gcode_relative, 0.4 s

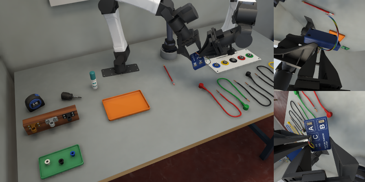R 255 22 159, 19 57 -80, -29 -74 -60, 54. L 279 33 181, -33 -81 -49, 93 -21 -29, 10. Camera 1023 -448 751, -71 17 -68, 26 97 -2

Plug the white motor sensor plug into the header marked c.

T1 G91 G1 X0.4 Y-0.1 Z0.2 A0.0 B0.0 C0.0 S44.3
T2 G91 G1 X1.1 Y1.5 Z-2.0 A0.9 B-0.3 C0.2 S6.9
